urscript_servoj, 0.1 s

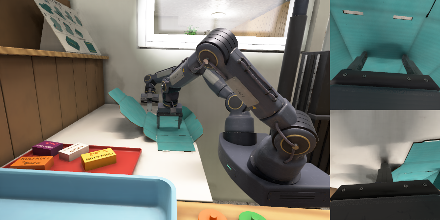R joints 38 44 16 59 2 85 -117, 526 -387 19, -1 57 -82, -100 -2 0, 0. L joints -23 52 27 88 -31 48 -27, 416 -158 17, 1 -32 -95, 100 1 0, 91. Torso joints 399. Base. Camera 462 725 323, -3 -97 -25, -100 2 3
servoj([0.6563, 0.7758, 0.2726, 1.0287, 0.0402, 1.4767, -2.0396]) # right
rq_move(255) # right
servoj([-0.4019, 0.9074, 0.4743, 1.5428, -0.5410, 0.8387, -0.4651]) # left
rq_move(43) # left
set_torso([0.399])
set_base([0.000, 0.000, 0.0000])

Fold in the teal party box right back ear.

servoj([0.6490, 0.7558, 0.2759, 1.0638, 0.0437, 1.4580, -2.0282]) # right
servoj([-0.4079, 0.9209, 0.4613, 1.5573, -0.5513, 0.8172, -0.4530]) # left
rq_move(42) # left
set_torso([0.398])
set_base([0.000, 0.000, -0.0005])
